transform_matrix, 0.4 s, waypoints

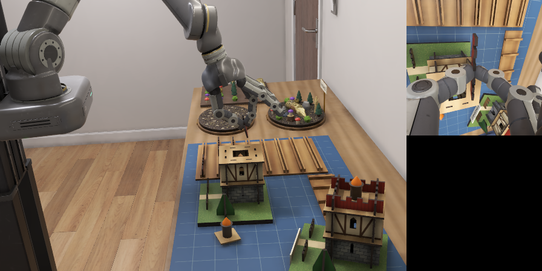R 566 -45 201, 33 -4 -94, 93 -14 33, 0, tips 0 -11 175, 30 97 175, 0 8 177, -30 97 175. Base. Camera 357 -1173 624, 8 92 -37, 99 -12 -8
matrix: 0.144 0.933 0.330 0.566 0.990 -0.137 -0.045 -0.045 0.003 0.333 -0.943 0.201; gripper: 0.000; thumb: 0.000 -0.011 0.175; index: 0.030 0.097 0.175; middle: 0.000 0.008 0.177; ring: -0.030 0.097 0.175
base: 0.000 0.000 0.000

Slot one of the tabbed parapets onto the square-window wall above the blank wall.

matrix: 0.150 0.893 0.424 0.574 0.989 -0.133 -0.069 -0.118 -0.005 0.430 -0.903 0.192; thumb: 0.000 0.008 0.165; index: 0.030 0.095 0.176; middle: 0.000 -0.022 0.159; ring: -0.030 0.096 0.176
